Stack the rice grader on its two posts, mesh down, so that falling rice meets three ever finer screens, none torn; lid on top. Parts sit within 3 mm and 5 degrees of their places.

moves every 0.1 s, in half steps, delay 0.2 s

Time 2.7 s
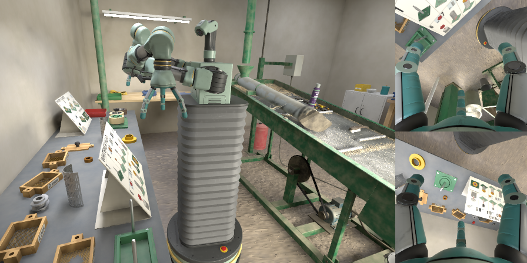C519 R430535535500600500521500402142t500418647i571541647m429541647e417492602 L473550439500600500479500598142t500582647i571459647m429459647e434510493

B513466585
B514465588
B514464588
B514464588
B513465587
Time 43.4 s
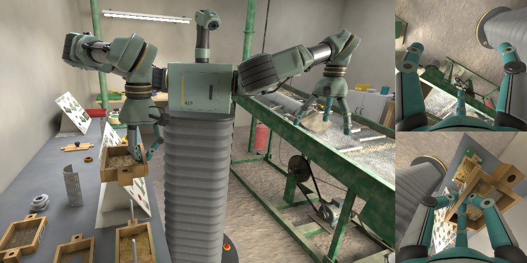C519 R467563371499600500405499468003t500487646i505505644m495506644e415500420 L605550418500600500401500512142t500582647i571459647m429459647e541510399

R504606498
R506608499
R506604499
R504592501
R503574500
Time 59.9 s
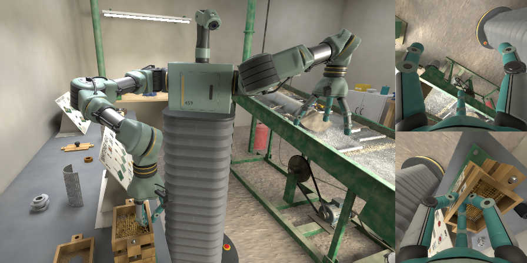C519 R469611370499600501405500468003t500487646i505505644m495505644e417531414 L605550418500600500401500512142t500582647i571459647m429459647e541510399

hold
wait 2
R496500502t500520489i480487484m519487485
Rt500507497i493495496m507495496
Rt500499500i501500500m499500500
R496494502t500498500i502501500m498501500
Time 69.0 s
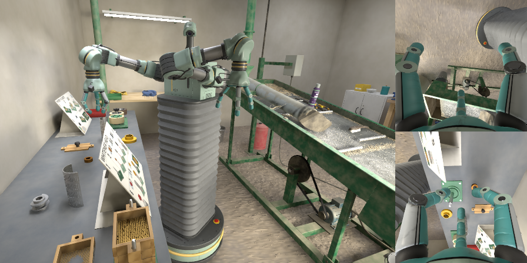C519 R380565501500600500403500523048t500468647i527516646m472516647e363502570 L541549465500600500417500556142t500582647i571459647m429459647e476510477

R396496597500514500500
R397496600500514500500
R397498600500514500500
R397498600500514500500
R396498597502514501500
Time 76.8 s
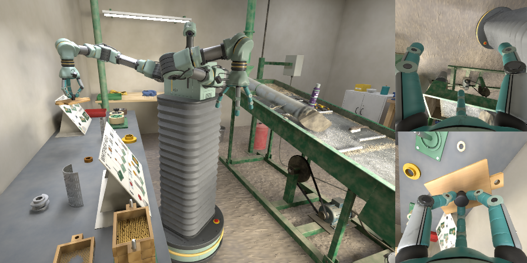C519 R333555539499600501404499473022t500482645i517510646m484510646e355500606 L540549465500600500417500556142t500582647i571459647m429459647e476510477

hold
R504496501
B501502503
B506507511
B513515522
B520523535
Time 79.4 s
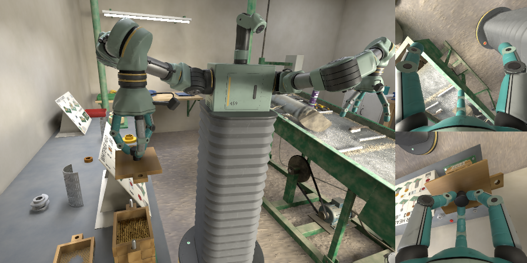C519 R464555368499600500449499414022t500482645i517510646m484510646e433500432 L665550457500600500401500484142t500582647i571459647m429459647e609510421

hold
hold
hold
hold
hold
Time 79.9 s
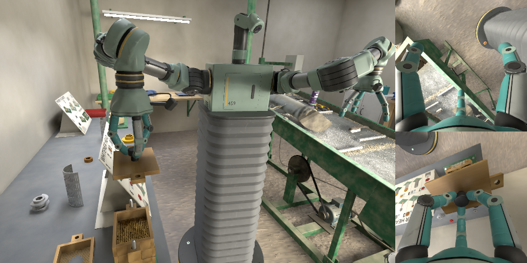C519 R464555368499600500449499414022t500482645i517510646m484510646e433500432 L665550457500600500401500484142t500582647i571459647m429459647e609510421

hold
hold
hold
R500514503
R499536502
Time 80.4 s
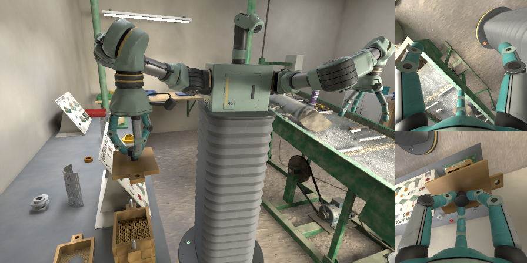C519 R463555368499600500449499414022t500482645i517510646m484510646e433500432 L664549457500600500401500484142t500582647i571459647m429459647e609510421

R492566504
R489586504500502500500
R486600505
R486604502498502499500
R486606502
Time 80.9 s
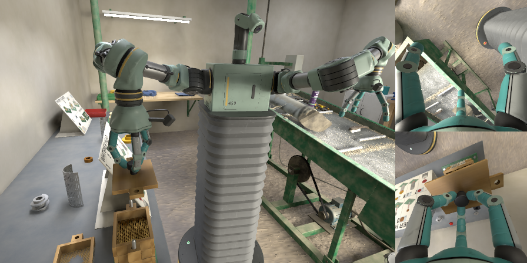C519 R462567368499600500448500414022t500482645i517510646m484510646e431505432 L664549457500600500401500484142t500582647i571459647m429459647e609510421

R488602503498502499500
R492590504
R495572504
R498548503
R500526503
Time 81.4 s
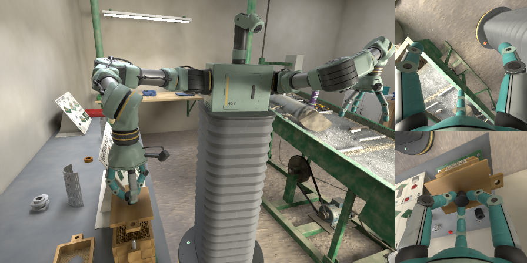C519 R459589368500600500447500415022t500482645i517510646m484510646e429516431 L664549457500600500401500484142t500582647i571459647m429459647e609510421

R500510503
hold
hold
hold
R506496502
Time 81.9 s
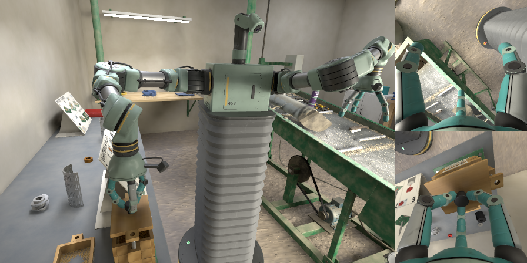C519 R459595368500600500447500415022t500482645i517510646m484510646e429519431 L664549457500600500401500484142t500582647i571459647m429459647e609510421

R506498502499498502500
hold
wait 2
R503502502
R503510502
R502520504
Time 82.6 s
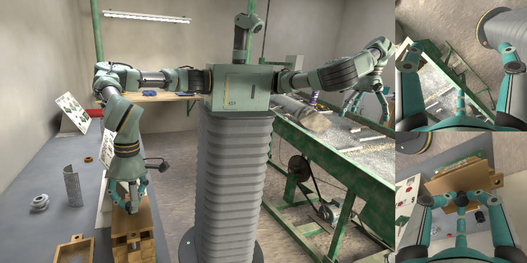C519 R459595368499600499448499415022t500482645i517510646m484510646e429520430 L664549457500600500401500484142t500582647i571459647m429459647e609510421

R502526504
R502528504
R502528501
R502520504
hold
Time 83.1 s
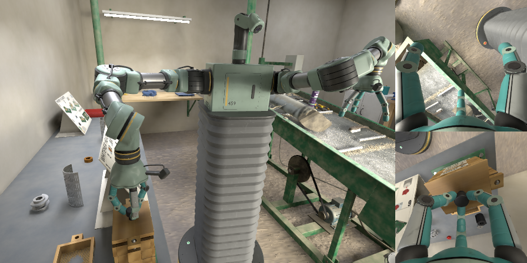C519 R459600368499600499448499415022t500482645i517510646m484510646e429522430 L664549457500600500401500484142t500582647i571459647m429459647e609510421

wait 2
R500498503t500513494i481490489m518490490
R500500503t500501499i498499499m502499499
Rt500499500i501501500m499501500
R500494503t500498500i502501500m498501500
R500480503t500497500i503501500m497502500
R500460503t500493500i506503500m494504500
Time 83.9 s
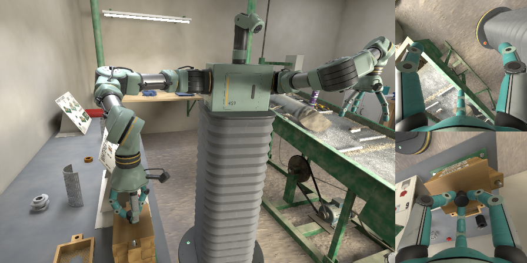C519 R459602368499600499448499415025t500480646i518511646m482511646e430523430 L664549457500600500401500484142t500582647i571459647m429459647e609510421

R502432504t500489500i508505500m491505500
R502410507t500492500
R501396518t500495501
R499392532
R495400546
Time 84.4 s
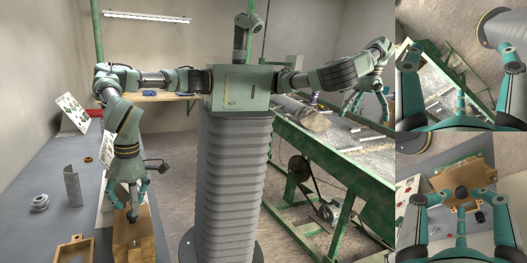C519 R459594368499600499448499415044t500470646i526515646m474515646e429519431 L664549457500600500401500484142t500582647i571459647m429459647e609510421

R495412554
R494434551
R497452540
R499474524
hold
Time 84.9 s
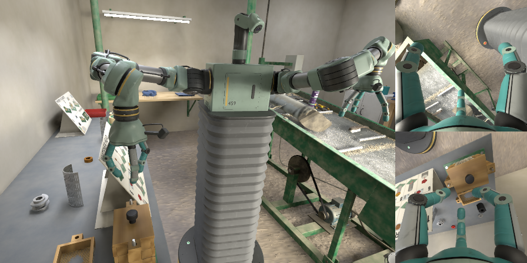C519 R458574376499600498448498415048t500468647i528516646m472516646e423511439 L664549457500600500401500484142t500582647i571459647m429459647e609510421

hold
hold
hold
R502496504
hold
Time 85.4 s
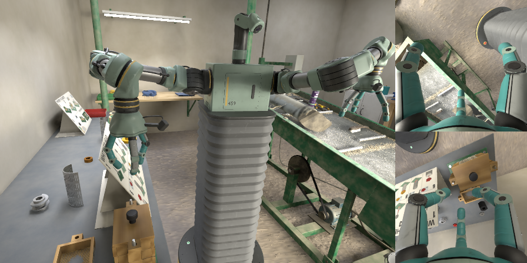C519 R457571378499600499448499415048t500468647i528516646m472516646e422510441 L664549457500600500401500484142t500582647i571459647m429459647e609510421

hold
hold
hold
hold
hold
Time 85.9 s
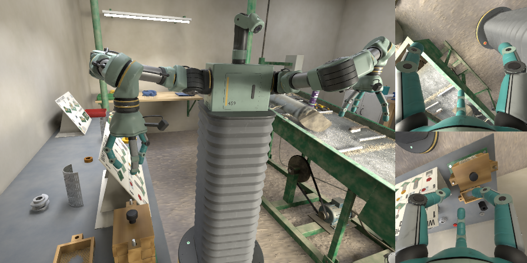C519 R457571379499600499448499415048t500468647i528516646m472516646e422510441 L664549457500600500401500484142t500582647i571459647m429459647e609510421

hold
hold
hold
hold
hold
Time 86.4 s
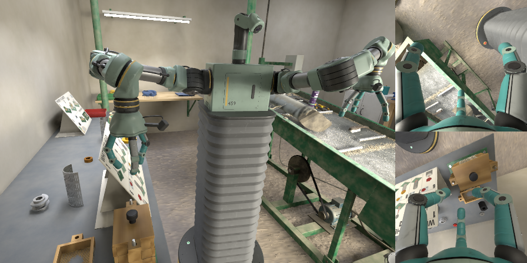C519 R457571379499600499448499415048t500468647i528516646m472516646e422510441 L664549457500600500401500484142t500582647i571459647m429459647e609510421

done
